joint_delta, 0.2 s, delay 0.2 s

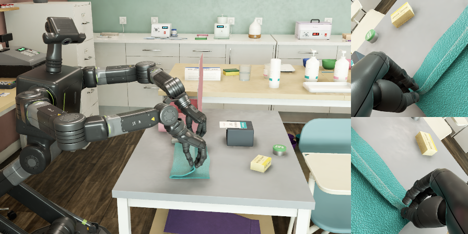R joints 99 46 -86 79 81 -57 13, 654 -239 52, -1 0 -100, 92 39 -1, 1, tips 15 42 125, 21 60 125, 4 56 126, -13 52 121, -28 54 110. L joints 104 15 -94 75 68 -62 50, 641 -10 54, -1 0 -100, -95 30 1, 0, tips 15 -38 125, 22 -54 127, 3 -51 125, -12 -47 122, -28 -49 109. Torso joints 184. Base. Camera 765 -1482 651, -13 94 -32, 99 14 -1

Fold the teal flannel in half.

R469425504357520537421499t504531484i499484494m501490496r500500500l500500500 L461452499361510553416500t504465483i497523490m501507496r500500500l500500500 B500500500
